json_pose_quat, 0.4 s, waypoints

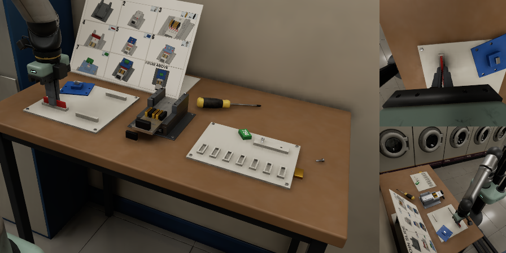R 540 252 28, 0 0 -100, 100 1 0, 4. Camera -150 -404 513, 80 29 -52, 38 -92 7
{"arm": {"position": [0.540, 0.252, 0.028], "rotation": [0.001, 0.705, 0.709, -0.001], "gripper": 0.004}}

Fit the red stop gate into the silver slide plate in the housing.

{"arm": {"position": [0.544, 0.241, 0.065], "rotation": [0.001, 0.710, 0.704, -0.001], "gripper": 0.000}}
